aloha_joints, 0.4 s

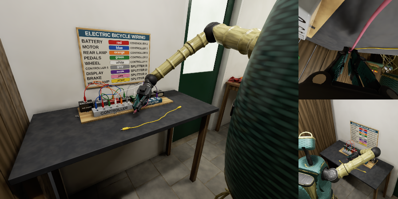R joints 112 47 35 103 1 -46 58, 671 -159 73, -17 83 -52, -97 -24 -7, 12. Torso joints 658. Base. Camera 194 378 408, 54 -75 -37, -80 -59 3
[1.963, 0.821, 0.605, 1.798, 0.019, -0.799, 1.016, 0.10, 0.658, 0.000, 0.000, 0.000]

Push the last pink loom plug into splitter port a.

[2.160, 0.759, 0.467, 1.858, -0.189, -0.759, 1.048, 0.00, 0.659, 0.000, 0.000, 0.000]
